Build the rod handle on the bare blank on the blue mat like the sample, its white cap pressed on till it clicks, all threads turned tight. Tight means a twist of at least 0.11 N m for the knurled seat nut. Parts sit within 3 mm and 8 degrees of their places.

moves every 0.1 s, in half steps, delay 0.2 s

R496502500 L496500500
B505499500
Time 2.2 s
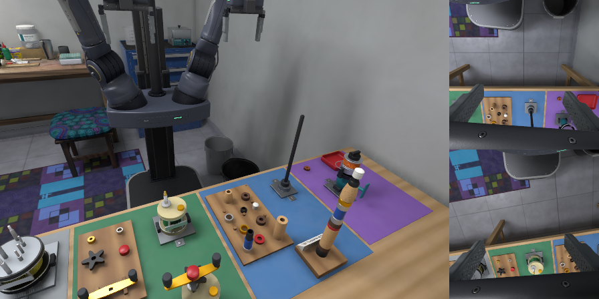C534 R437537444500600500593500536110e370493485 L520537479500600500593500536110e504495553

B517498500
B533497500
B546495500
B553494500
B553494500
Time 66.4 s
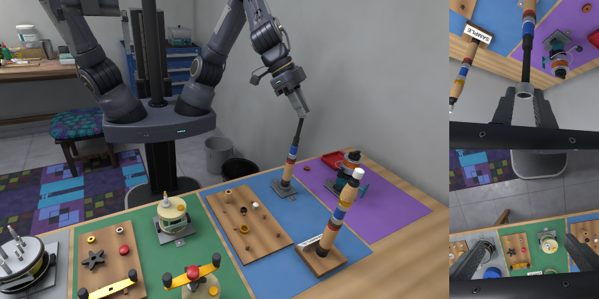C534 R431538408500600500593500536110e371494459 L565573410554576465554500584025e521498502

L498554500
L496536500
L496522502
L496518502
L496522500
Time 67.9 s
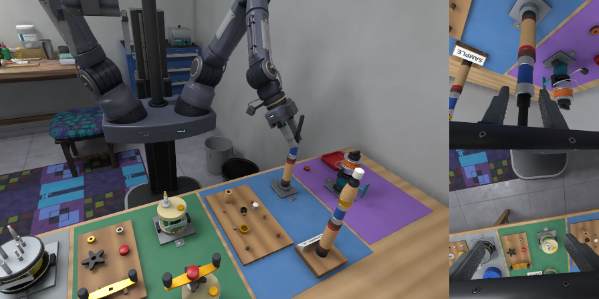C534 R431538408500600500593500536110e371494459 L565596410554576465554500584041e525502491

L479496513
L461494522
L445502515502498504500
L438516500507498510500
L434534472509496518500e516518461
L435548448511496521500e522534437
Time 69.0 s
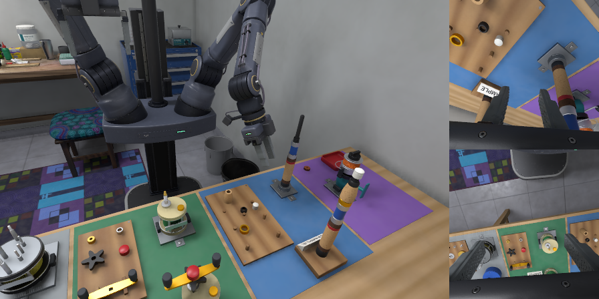C534 R431538408500600500593500536110e371494459 L542608398538590477550501586041e526509476

L457558422514496529500
L461554422514496527500
L461552422513496525500
L464548428511496523500
L472540439509496518500
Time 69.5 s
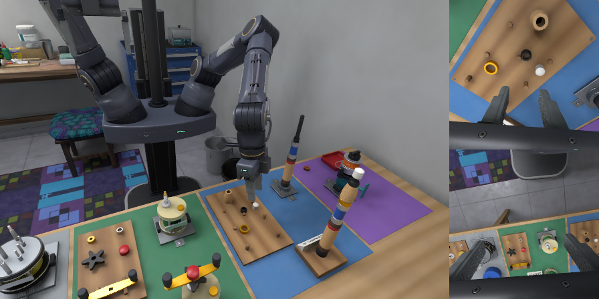C534 R431538408500600500593500536110e371494459 L531623378514599492546500589041e529529454

L480526457507496512500
L486518473504498508500
L493508484
L494506492500500502500
L496502496
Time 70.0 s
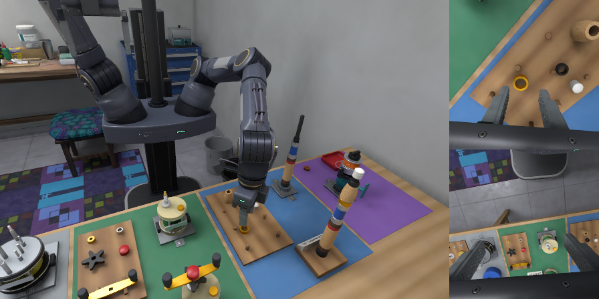C534 R431538408500600500593500536110e371494459 L526631366501600500544499590041e524548440

hold
hold
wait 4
L500500502
hold
hold
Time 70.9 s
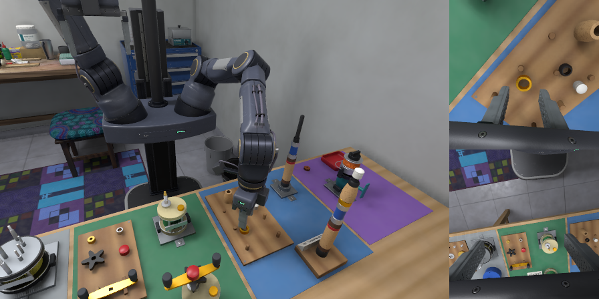C534 R431538408500600500593500536110e371494459 L526632365501600500544499590041e523550439

hold
L496516500
L496532498
L498540500
L498536500e516526503
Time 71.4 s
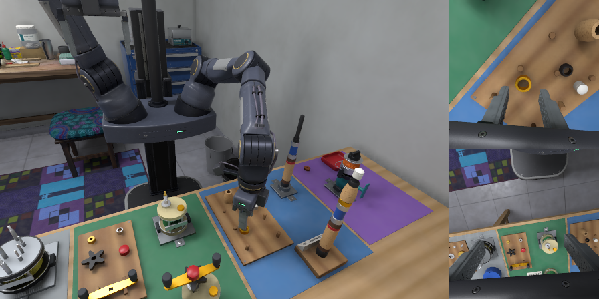C534 R431538408500600500593500536110e371494459 L526632365501600500544500590041e524551439

L498530500
L498524500
L498514500
hold
hold
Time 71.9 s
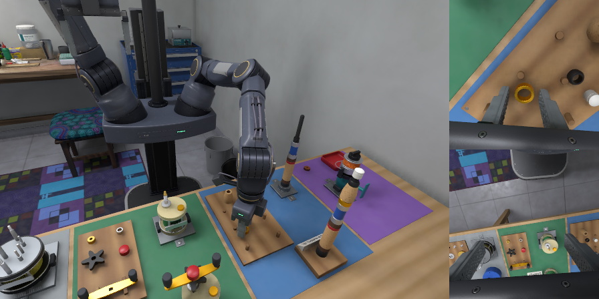C534 R431538408500600500593500536110e371494459 L526641364501600500544499590041e524556437

L496500502500500500460
hold
hold
hold
hold
hold
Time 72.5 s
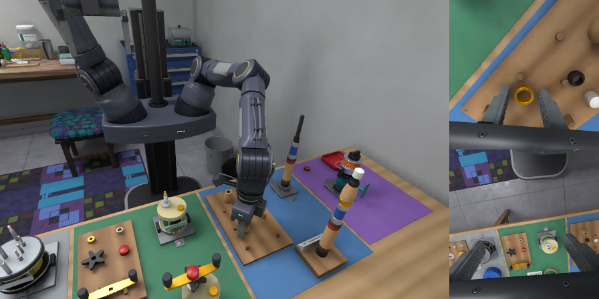C534 R431538408500600500593500536110e371494459 L525642365501600500544499590035e524556437

hold
hold
R516514501496494494460 L498478500
R536528500491490488460 L498452502498498500500
R558540501487484483460 L502434506498492500500
R574550500485478477500 L509430514500484500500
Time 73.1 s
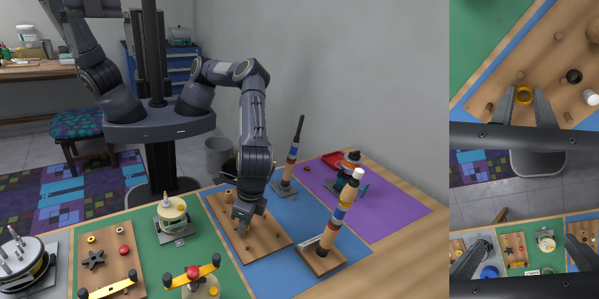C534 R434539408502600498592499538110e371494459 L526639364501600500544500590026e524555438

R584556499485476475460 L517428523502476500500
R586556501483476475460 L524424531500466500500
R586556503483476475472 L528422534500462500500
R586556503482476473500 L526424533500462500500
R586556501482476473500 L526424533502462500500
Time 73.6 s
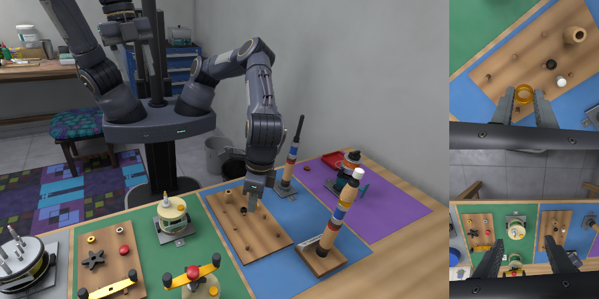C534 R454552408523597487582488556048e372493458 L530620370501600499524500597026e527542444

R586556501482476473500 L526422533500460500500e520460541
R584554501482476473500 L526424533500462500500
R586556501482474473500 L526424535500462500500
R584554501483476475500 L524426533500462500500
R584554503483476475500 L526424533500462500500
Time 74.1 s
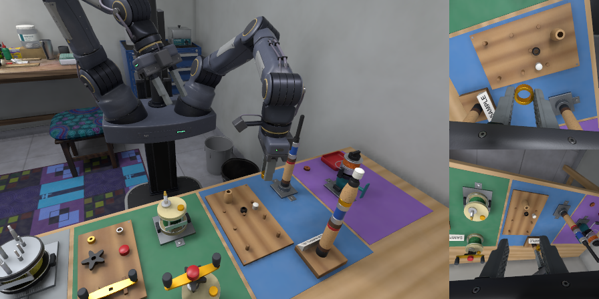C534 R477566408547586481564482574042e378493453 L538599378501600499489501599026e529529454

R586554505480476473500 L526424535500462500500
R586552503480476473500 L528430536502462500500
R582552503482476473500 L530438540502462500500
R584554503482474473500 L533444544500462500500
R584554503482474473500 L535452550500460500500
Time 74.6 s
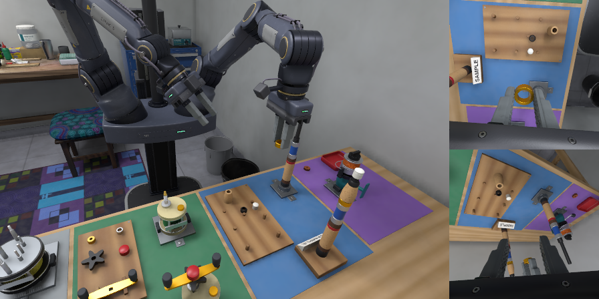C534 R500580409569570481543483589042e392496441 L545581387501600500456500590026e529520462

R584552505483476475500 L535460554500460500500
R584552505483476475500 L537468556500462500500e521482549
R582552503483476475500 L539474560500464500500
R578552504483476475500 L539484560500464500500
R568546504485480477500 L533490552500470500500
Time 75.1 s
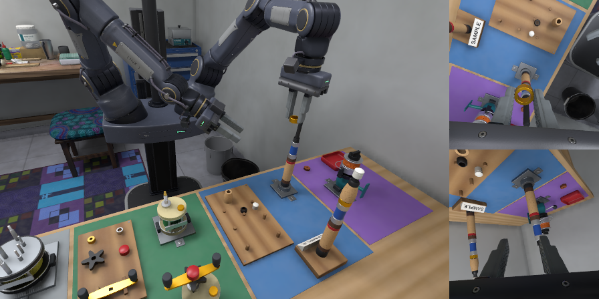C534 R523593411586550489518491598042e410509424 L555569400500600500428501569026e530512473

R552536505489484481500 L524494541500478500500
R536526502491488486500 L516498527500486500500
R520514501 L507500516502492500500
R508508500498498496500 L503500510
R502504500 L498500504500498500500
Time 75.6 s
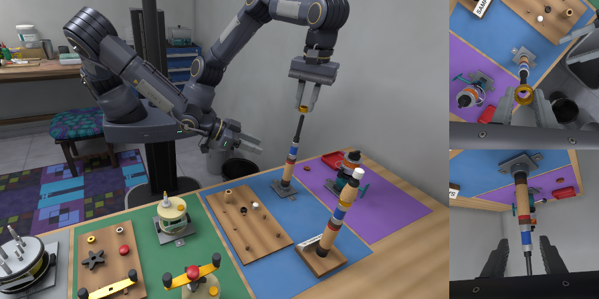C534 R538602412594535498503499600042e422528411 L563567411500600499415500552026e531508483

hold
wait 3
L496502502
L494502502
hold
hold
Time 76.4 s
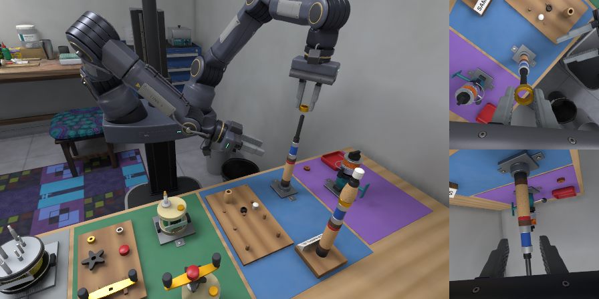C534 R539603412594534498502500600042e424530410 L563567411500600500414500551026e531508484

hold
R520500501 L498516500
R546498499 L500532498
R566498500500498500500 L500552498
R570498500 L498562500
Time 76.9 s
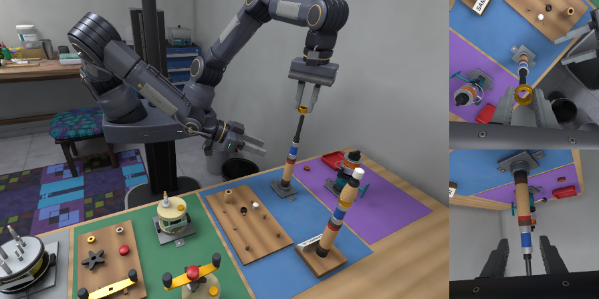C534 R542603412594534498502500600042e425530410 L563569411500600500414500551026e531508484

R560498501 L498568502
R550498501 L498568502
R538500500 L496554502
R530500498 L496536500
R526500501 L496522500
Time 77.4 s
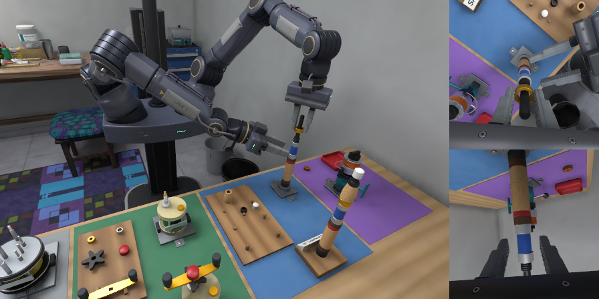C534 R558602411594535499501500600042e435538411 L564586411500600500414500551026e534510482

R524500503 L496516502
R514498501
hold
R496500500 L498502500
R496500502498500498460
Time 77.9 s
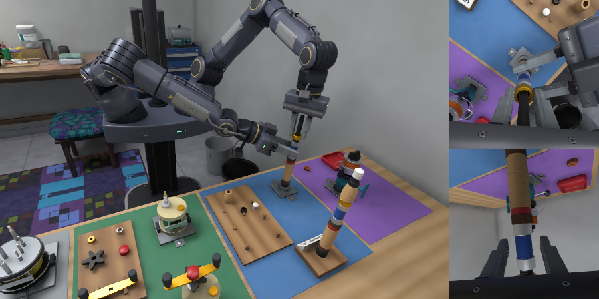C534 R565602411594535499501500600042e439543411 L563590411500600500414500551026e534511482

R496500502498500498460
R496500502500500500460
hold
L496502500500500498500
R498502500500500500468
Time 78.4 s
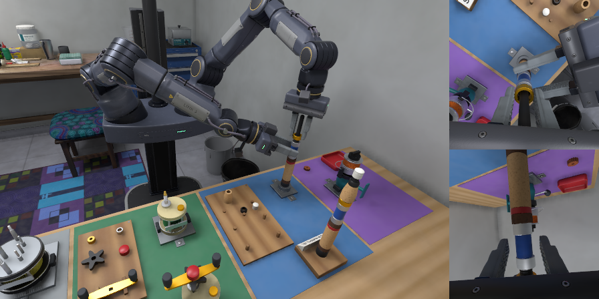C534 R565602411594534499501500600040e439543412 L564590411500600500414500551026e534511482

hold
hold
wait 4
L498502502500544500500e520514507
L496502502500586500500
L498502502500606500500
